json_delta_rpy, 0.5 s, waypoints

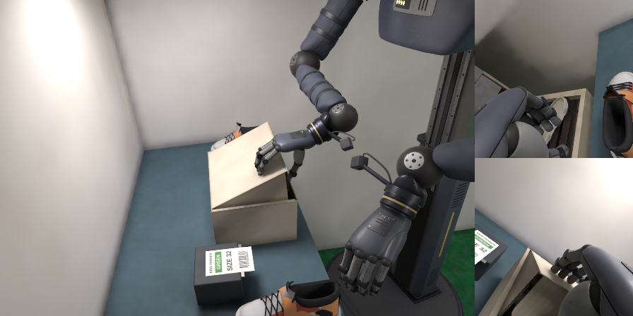R 478 -11 197, 42 -10 -90, 88 -21 43, 66, tips 15 6 124, 21 87 125, 4 88 125, -13 86 122, -28 89 109. L 480 341 190, 12 5 -99, -93 -34 -13, 26, tips 15 -26 124, 21 -68 125, 4 -68 125, -12 -67 122, -27 -69 109. Base. Camera 788 676 718, -25 -81 -53, -94 34 -8

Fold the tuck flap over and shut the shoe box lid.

{"right": {"position": {"x": -13.8, "y": 2.9, "z": -22.0}, "rotation": {"roll": 0.0, "pitch": -0.3, "yaw": -0.1}, "grip": 0.89, "thumb": {"thumb_x": -0.3, "thumb_y": -7.5, "thumb_z": 0.3}, "index": {"index_x": -0.3, "index_y": 9.8, "index_z": 0.5}, "middle": {"middle_x": -0.1, "middle_y": 10.9, "middle_z": 0.3}, "ring": {"ring_x": 0.0, "ring_y": 7.6, "ring_z": 0.0}, "little": {"little_x": 0.0, "little_y": 6.2, "little_z": -2.4}}, "left": {"position": {"x": -0.3, "y": 0.3, "z": 1.3}, "rotation": {"roll": 0.0, "pitch": -0.1, "yaw": 0.1}, "grip": 0.28, "thumb": {"thumb_x": 0.1, "thumb_y": 0.5, "thumb_z": 0.2}, "index": {"index_x": 0.0, "index_y": -0.7, "index_z": -0.1}, "middle": {"middle_x": 0.0, "middle_y": -0.1, "middle_z": 0.0}, "ring": {"ring_x": -0.8, "ring_y": 0.1, "ring_z": -0.5}, "little": {"little_x": 0.1, "little_y": -0.2, "little_z": 0.0}}, "base": {"forward": 0.1, "left": 0.0, "turn_left": 0.0}}
